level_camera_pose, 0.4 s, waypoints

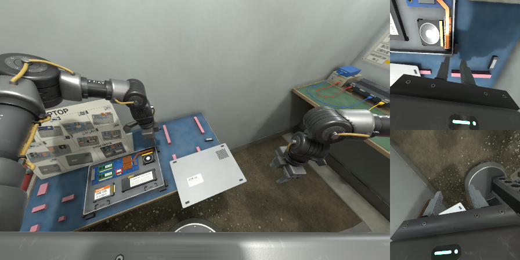R 347 556 229, 0 100 0, 5 0 -100, 62. L -213 572 408, 0 100 0, -19 0 98, 25. Base. Head 0 50. Camera 644, 0 77 64, 100 0 0
R587639307500600500505500400062 L447643352500600500481500598025 B500500500 E500500

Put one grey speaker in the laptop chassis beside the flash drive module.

L445645385491600498481500598025
